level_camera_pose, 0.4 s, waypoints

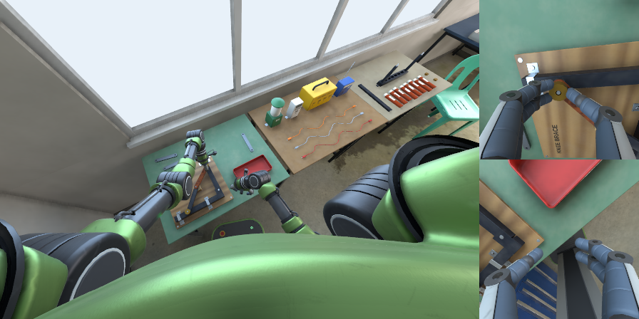R 15 877 235, 0 100 0, 99 0 -15, 49, tips 0 -34 145, 12 33 147, -12 33 147. L -213 929 416, -2 100 4, 30 5 -95, 18, tips 0 19 145, 12 -16 146, -12 -17 146. Base. Camera 1827, 0 90 44, 100 0 0
R504719309500600500599500485049t500500500i500500500m500500500 L447732354498600504530505405018t500500500i500500500m500500500 B500500500

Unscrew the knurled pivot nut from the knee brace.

R504719309500600500599500485050i500500501m500500501 L447732354496600501596504473003t500475488i500518492m500516494
